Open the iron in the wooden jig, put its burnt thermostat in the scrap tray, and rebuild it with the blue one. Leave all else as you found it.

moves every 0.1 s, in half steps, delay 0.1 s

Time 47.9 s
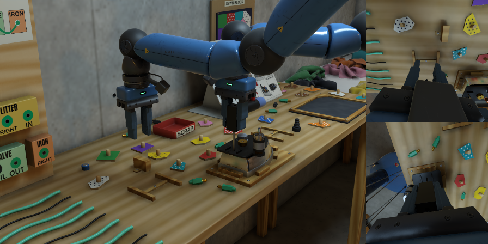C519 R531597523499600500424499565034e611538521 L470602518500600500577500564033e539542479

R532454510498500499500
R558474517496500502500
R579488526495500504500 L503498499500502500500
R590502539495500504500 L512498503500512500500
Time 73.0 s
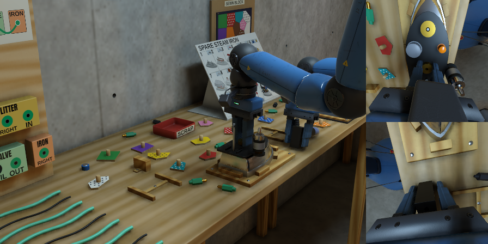C519 R584632571484597482424499565046e656561533 L537614531500600500573500432022e581562465

L499500502498390499500
L499500502500390500500
L499500502500390500500
L499500502500390500500
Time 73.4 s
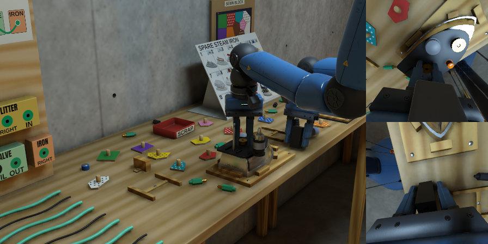C519 R584632571484597482424499565046e656561533 L538614531500600500600500508022e581562465

L499500502500390500500
L499500502500388500500
L499500502500388500500
L499500502500390500500
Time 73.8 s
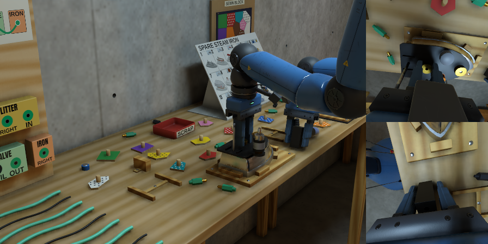C519 R584632571484597482424499565046e656561533 L538614531500600500560500580022e581562465

L497500501498390499500
L497500501498390499500
L497500501499390502500
L497500501499390502500
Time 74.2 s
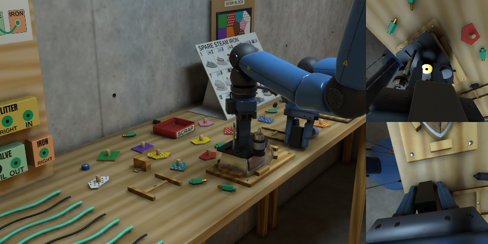C519 R584632571484597482424499565046e656561533 L538614531501600500481500598022e581562465

L497500501499390502500
L498500499499390502500
L498500499499390502500
L498500499497390501500
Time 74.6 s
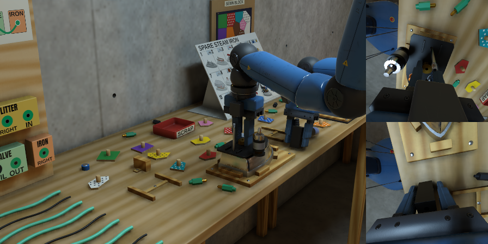C519 R584632571484597482424499565046e656561533 L538614531500600501415500552022e581562465

L498500499498388499500
L498500499500396500510
L498500499500436500509
hold
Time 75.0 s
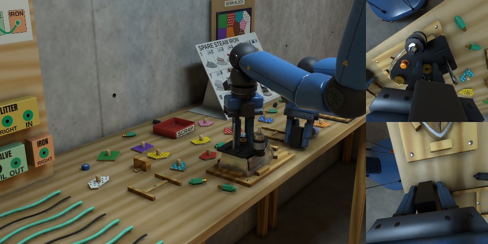C519 R584632571484597482424499565046e656561533 L538614531500600500404500473022e581562465

hold
hold
hold
hold
